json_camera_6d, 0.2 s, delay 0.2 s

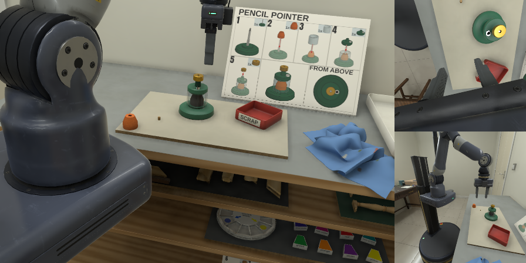R 29 -181 850, -6 88 46, 6 -46 89, 54. Base. Camera 451, 5 -88 -47
{"arm": {"position": [0.029, -0.181, 0.850], "rotation": [-0.996, -0.081, 0.023, 0.058, -0.459, 0.887], "gripper": 0.054}, "base": [0.000, 0.000, 0.000]}

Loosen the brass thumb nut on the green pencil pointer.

{"arm": {"position": [0.011, -0.203, 0.938], "rotation": [-0.937, -0.212, 0.277, 0.344, -0.425, 0.837], "gripper": 0.049}, "base": [0.000, 0.000, 0.000]}
